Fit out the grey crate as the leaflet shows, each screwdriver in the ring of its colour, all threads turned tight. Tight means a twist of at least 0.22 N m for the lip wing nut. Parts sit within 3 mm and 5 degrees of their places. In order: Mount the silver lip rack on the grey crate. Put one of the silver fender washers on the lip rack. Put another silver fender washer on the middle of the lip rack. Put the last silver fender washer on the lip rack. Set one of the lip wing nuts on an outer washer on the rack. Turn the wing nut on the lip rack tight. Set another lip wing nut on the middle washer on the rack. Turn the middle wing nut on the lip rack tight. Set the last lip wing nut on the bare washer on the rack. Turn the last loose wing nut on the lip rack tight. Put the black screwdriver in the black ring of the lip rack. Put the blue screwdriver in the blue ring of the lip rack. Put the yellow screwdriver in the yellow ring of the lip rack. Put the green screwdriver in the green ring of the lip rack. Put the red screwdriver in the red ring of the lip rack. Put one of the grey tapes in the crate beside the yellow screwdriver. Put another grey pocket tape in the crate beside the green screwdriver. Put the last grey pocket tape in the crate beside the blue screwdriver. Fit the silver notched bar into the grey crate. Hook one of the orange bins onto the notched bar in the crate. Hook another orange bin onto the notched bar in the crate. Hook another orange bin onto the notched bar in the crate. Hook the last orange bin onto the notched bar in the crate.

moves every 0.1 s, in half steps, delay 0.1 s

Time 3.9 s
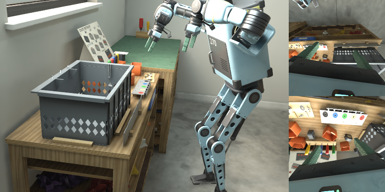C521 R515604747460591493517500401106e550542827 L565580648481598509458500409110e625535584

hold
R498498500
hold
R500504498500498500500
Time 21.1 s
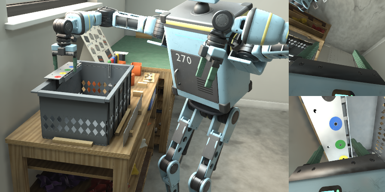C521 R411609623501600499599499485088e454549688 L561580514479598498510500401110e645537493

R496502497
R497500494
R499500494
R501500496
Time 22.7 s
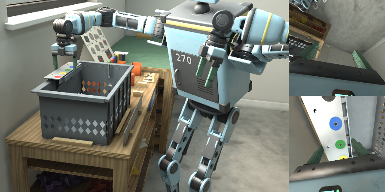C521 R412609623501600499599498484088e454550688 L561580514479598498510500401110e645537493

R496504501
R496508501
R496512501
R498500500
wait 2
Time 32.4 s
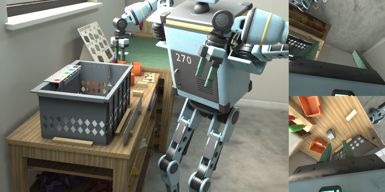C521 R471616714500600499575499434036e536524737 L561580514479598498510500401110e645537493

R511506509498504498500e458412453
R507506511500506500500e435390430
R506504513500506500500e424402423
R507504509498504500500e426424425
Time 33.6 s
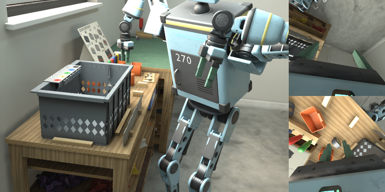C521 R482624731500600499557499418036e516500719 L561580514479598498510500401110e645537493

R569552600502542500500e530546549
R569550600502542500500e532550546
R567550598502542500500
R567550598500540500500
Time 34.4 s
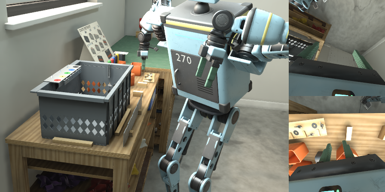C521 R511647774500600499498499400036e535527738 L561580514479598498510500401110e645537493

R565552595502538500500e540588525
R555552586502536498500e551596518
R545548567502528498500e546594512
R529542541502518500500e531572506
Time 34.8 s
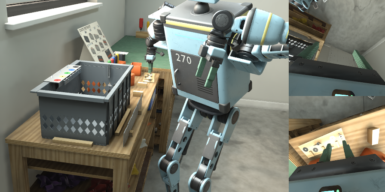C521 R523658792500600499473499404036e545547743 L561580514479598498510500401110e645537493

R512532519502508500500e516548502
R503518506
R500504502
hold
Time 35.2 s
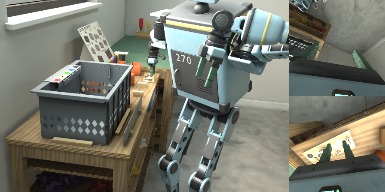C521 R525662795500600500470500405036e547554743 L561580514479598498510500401110e645537493

hold
hold
R490512497500480500500
R483526496500462500500
R485534496500464500500
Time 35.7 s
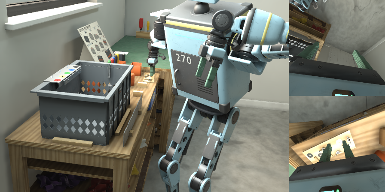C521 R523664795500600500479500402036e546556743 L561580514479598498510500401110e645537493

R492534497500476500500
R496522497500488500500
hold
R502500500500500500500
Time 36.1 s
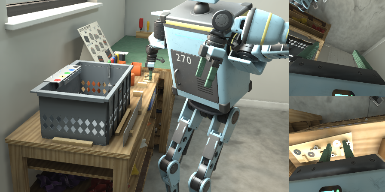C521 R522669794500600500494500400036e546561743 L561580514479598498510500401110e645537493

hold
hold
R500504500
R500508500
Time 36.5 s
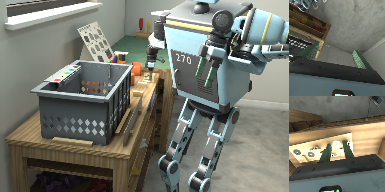C521 R522669794500600500495500400036e546561743 L561580514479598498510500401110e645537493

R500510500
R502510500498498500500
R500500500500500500500
R500500500
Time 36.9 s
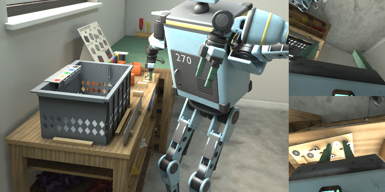C521 R522670794500600500495500400036e546562743 L561580514479598498510500401110e645537493

hold
hold
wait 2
R500500500500500500476
hold
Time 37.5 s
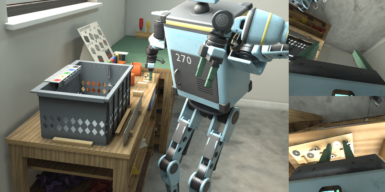C521 R522670794500600500494500400034e546562743 L561580514479598498510500401110e645537493

hold
hold
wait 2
R495472495
R488444483
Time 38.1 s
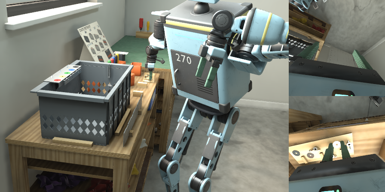C521 R522670794500600500494500400023e547560743 L561580514479598498510500401110e645537493

R470426455e494402497
R452424427498502502500e479388491
R440430411498504500500
R435436403500506500500
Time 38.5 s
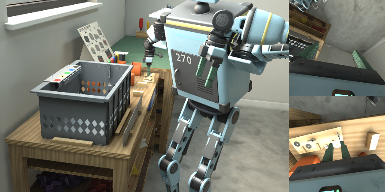C521 R515655783500600500493500400023e542537741 L561580514479598498510500401110e645537493

R433440400500506500500
R433442400498506502500
R430444398498508502500e432420460
R431446400498508500500e428424455
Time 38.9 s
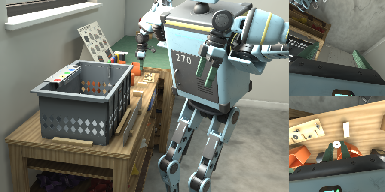C521 R501642761500600500489500401023e529518734 L561580514479598498510500401110e645537493

R430446398498508500500
R430444398498508500500
R435446399500506500500
R433446400500506502500
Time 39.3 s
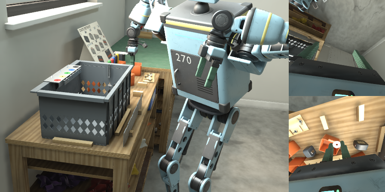C521 R487630739501600500483500401023e514503721 L561580514479598498510500401110e645537493

R431444400498508502500e457450433
R433446404498508500500e468456436
R450460422498506500500e491476465
R463472444e532502516
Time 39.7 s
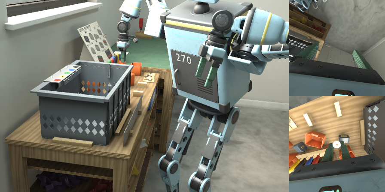C521 R473619718501600500478500403023e507494709 L561580514479598498510500401110e645537493

R469476460498504502500e545514539
R471476463500504502500e525512525
R465474450500504500500e500502502
R448466422500506500500e485502496
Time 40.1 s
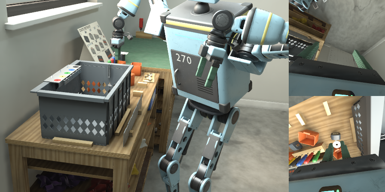C521 R467613708500600499475499403023e513496713 L561580514479598498510500401110e645537493

R435462401500508500500e475518509
R430468396500508500500e461540529
R430478394500508500500e441552526
R428486392500508502500e419542498
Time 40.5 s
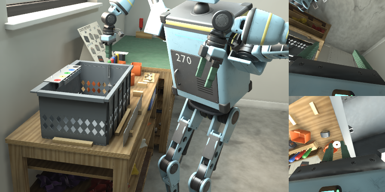C521 R453606687501600499470500405023e503503716 L561580514479598498510500401110e645537493

R427490390498508502500e410530471
R425492387498508502500e406528456
R427496386500508500500e406530445
R429494386498508500500e411530435
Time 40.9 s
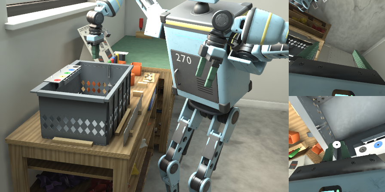C521 R438603664501600500464500407023e483509708 L561580514479598498510500401110e645537493

R429494388498508502500e420524424
R429494390498508502500e428516410
R429494388498506500500e436512397
R429494388498506502500e447510388
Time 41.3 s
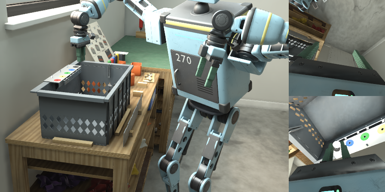C521 R423602640501600499458500409023e467513689 L561580514479598498510500401110e645537493

R429496384498506502500e451522385
R429496384498506502500e451546397
R431500388e454564405
R439508401498502502500e461570412
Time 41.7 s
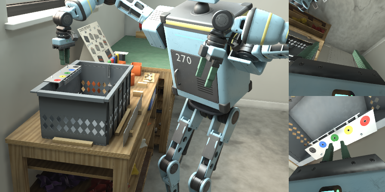C521 R409600619501600499454499411023e459518671 L561580514479598498510500401110e645537493

R451516420500502502500e473562419
R471524447e483548446
R487528474e489534475
R495514491
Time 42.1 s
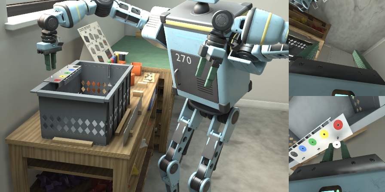C521 R399604603501600499452500412023e453533655 L561580514479598498510500401110e645537493

R500504498498500500500
R500498500
hold
hold
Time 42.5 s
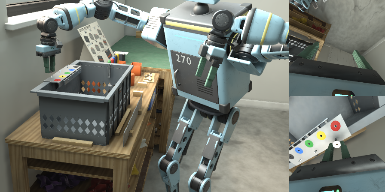C521 R399605602500600498452498413023e452533655 L561580514479598498510500401110e645537493

hold
R502502500
R504506499
R506510499
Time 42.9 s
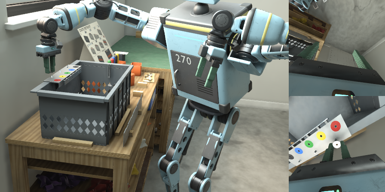C521 R399606602500600498452498412023e452534655 L561580514479598498510500401110e645537493

R506510501
R506510501
R504508499
R504510499
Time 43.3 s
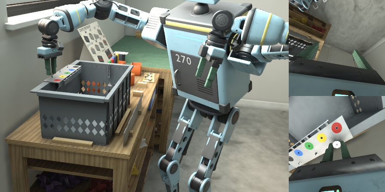C521 R400608602500600498452498412023e452534656 L561580514479598498510500401110e645537493

R502510500
R502512500
R500512500
R500512500
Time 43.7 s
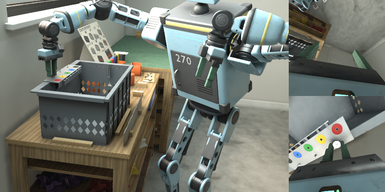C521 R401610602500600498452499412023e452535656 L561580514479598498510500401110e645537493

R500510500
R500510498
R500510500
R500500500
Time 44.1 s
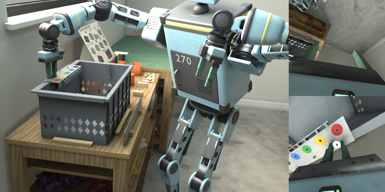C521 R400612602500600498452498413023e452535655 L561580514479598498510500401110e645537493

hold
hold
hold
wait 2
R500500500500500500511
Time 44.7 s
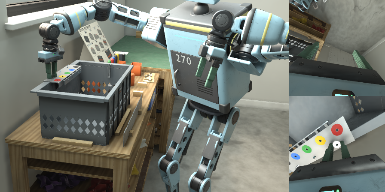C521 R400612602500600498452498412023e452535655 L561580514479598498510500401110e645537493

hold
hold
hold
R500498500
R500480502
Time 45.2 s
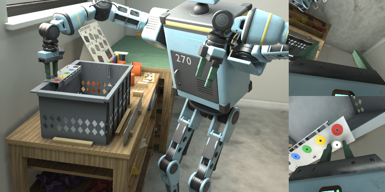C521 R400612602500600498452498412034e452535655 L561580514479598498510500401110e645537493

R505460509
R521452538500502500500
R540462574502504500500
R553478602500506500500
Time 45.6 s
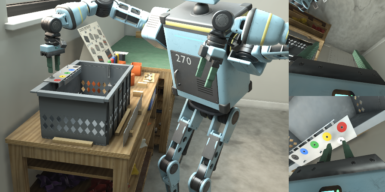C521 R405603610500600499450499413034e454529666 L561580514479598498510500401110e645537493

R561492615500508500500
R565502617502510498500
R565504615502512498500
R554504594502510500500
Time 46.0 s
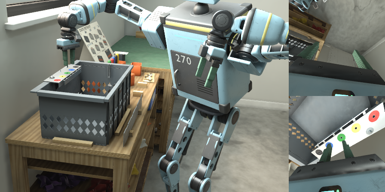C521 R419603634500600498445499417034e461531696 L561580514479598498510500401110e645537493

R541504569500506500500
R529504555502506498500e522572564
R527504551502506498500e521598556
R526502549502504500500
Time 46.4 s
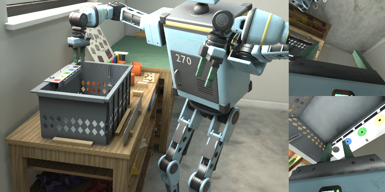C521 R426603647500600498441499419034e468549713 L561580514479598498510500401110e645537493

R531502551502504500500e524656529
R533504556502506500500e532644516
R534506564502508500500e540610515
R534504564502506500500e546558526
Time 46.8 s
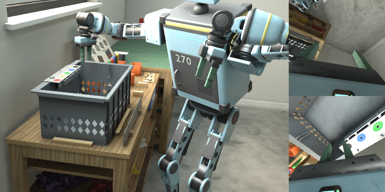C521 R433604658500600498438498422034e474579717 L561580514479598498510500401110e645537493

R537506566502506498500e551520540
R537504566502506498500e556504545
R536504564502506500500e558498545
R544506575502508500500e573502549
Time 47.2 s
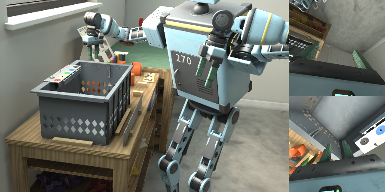C521 R441605672500600498434499425034e486582726 L561580514479598498510500401110e645537493

R557510596502510498500e598510554
R563516611500510498500e620504555
R565526613500510500500e636486553
R563540611502512500500e641470546
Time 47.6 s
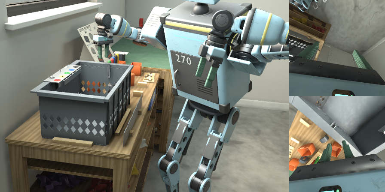C521 R454609695500600498429499430034e511582738 L561580514479598498510500401110e645537493

R560552609502512500500e635484527
R558560604500510498500e620504507
R557564602500510498500e614516495
R559568601502510500500
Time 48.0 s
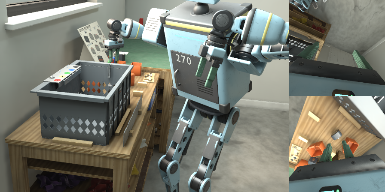C521 R467621718500600499423500436034e538582740 L561580514479598498510500401110e645538493

R559566601502508500500
R555564596500508500500e576526476
R549558586500506500500e557526476
R539548572500504500500
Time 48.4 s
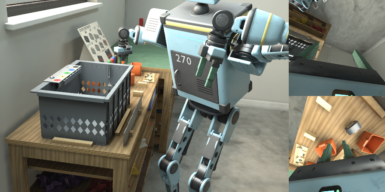C521 R478634736500600499420500440034e552585737 L561580514479598498510500401110e645537493

R526534549
R516520528
R507506511
hold
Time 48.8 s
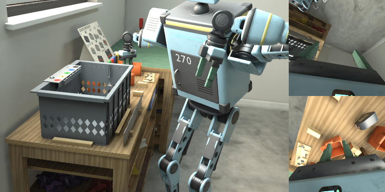C521 R484640746500600499419500441034e559587734 L561580514479598498510500401110e645537493

hold
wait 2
B499499500
B492495500
B481487500
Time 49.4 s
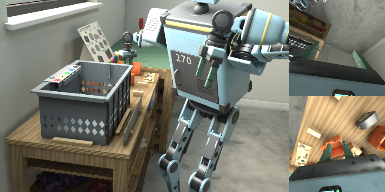C521 R484640746500600500419500441034e559587735 L561580515479598498510501401110e645537495

B468479500
B460474499
B458473499
R500502502 B465477500
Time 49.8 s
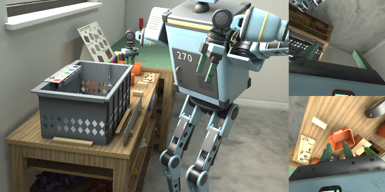C521 R488640763500600499419500441034e562587748 L564580531479598498510500401110e648537507

B476484500
B489493500
hold
hold
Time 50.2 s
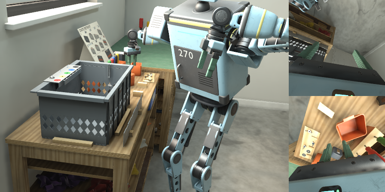C521 R490640773500600499419499441034e565587761 L567580542479598498510500401110e651537520

hold
hold
hold
hold
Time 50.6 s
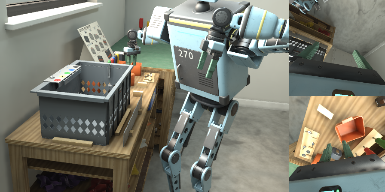C521 R490640773500600499419500441034e565587761 L567580541479598498510500401110e651537520

hold
R515502526500502500500
R533506556500504500500
R551510586500508500500
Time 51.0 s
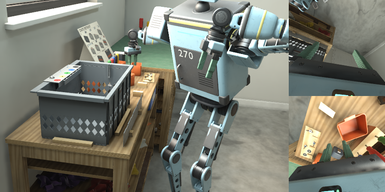C521 R493641778500600499418500442034e567586760 L567580541479598498510500401110e651537520

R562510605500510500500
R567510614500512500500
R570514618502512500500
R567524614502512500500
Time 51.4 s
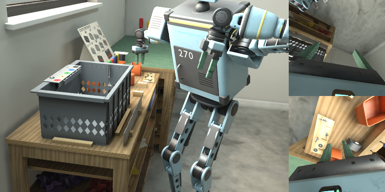C521 R507643802500600499414499450034e571584760 L567580541479598498510500401110e651537520

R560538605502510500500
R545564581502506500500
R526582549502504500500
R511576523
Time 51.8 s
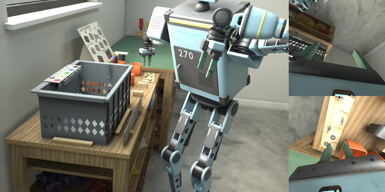C521 R518656819500600499411499455034e565587761 L567580541479598498510500401110e651537520

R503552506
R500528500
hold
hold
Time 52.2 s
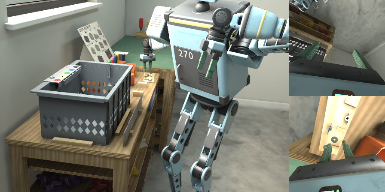C521 R518663820500600500411500455034e563590760 L567580541479598498510500401110e651537520

hold
R508514499
R516528498
R514532496
R506526499
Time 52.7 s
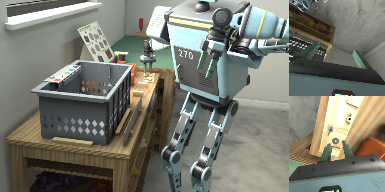C521 R520666820500600500411500455034e563592760 L567580541479598498510500401110e651537520

R500514500
hold
hold
hold
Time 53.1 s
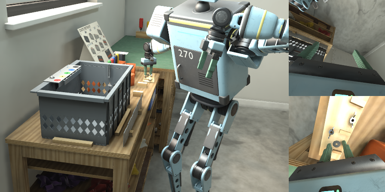C521 R520670819500600500411500455034e563593759 L567580541479598498510500401110e651537520

R502502500
R502506500
R502510500
R500510500
R500500500
